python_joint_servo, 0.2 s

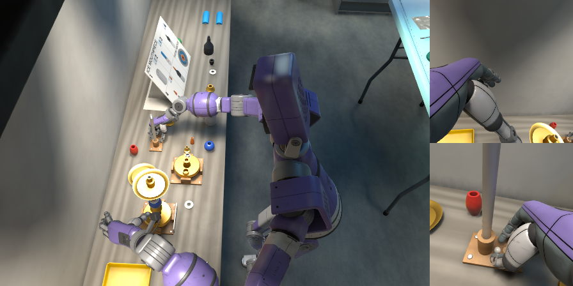R joints 42 41 -23 52 79 -40 -9, 553 -386 22, 8 41 -91, 98 -18 0, 12, tips 16 27 124, 16 65 125, 6 44 74, -10 41 66. L joints 79 66 -37 101 97 -63 51, 517 231 475, 7 -76 -64, -100 -9 0, 96, tips 15 12 123, 21 -106 124, 4 -106 125, -13 -107 122. Torso joints 511. Base. Camera 262 725 1522, 1 -59 -81, -100 -4 2
right.servo_j([0.737, 0.719, -0.402, 0.908, 1.373, -0.701, -0.155])
right.gripper.move(0.012)
right.move_thumb(0.016, 0.027, 0.124)
right.move_index(0.016, 0.065, 0.125)
right.move_middle(0.006, 0.044, 0.074)
right.move_ring(-0.010, 0.041, 0.066)
left.servo_j([1.380, 1.160, -0.652, 1.757, 1.687, -1.093, 0.897])
left.gripper.move(0.096)
left.move_thumb(0.015, 0.012, 0.123)
left.move_index(0.021, -0.106, 0.124)
left.move_middle(0.004, -0.106, 0.125)
left.move_ring(-0.013, -0.107, 0.122)
torso.move(0.511)
base.move(0.000, 0.000, 0.000)

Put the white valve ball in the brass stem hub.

right.servo_j([0.738, 0.712, -0.404, 0.901, 1.371, -0.696, -0.159])
right.gripper.move(0.004)
right.move_thumb(0.016, 0.036, 0.121)
right.move_index(0.016, 0.057, 0.123)
right.move_middle(0.006, 0.044, 0.073)
right.move_ring(-0.010, 0.041, 0.065)
left.servo_j([1.381, 1.159, -0.652, 1.756, 1.686, -1.093, 0.898])
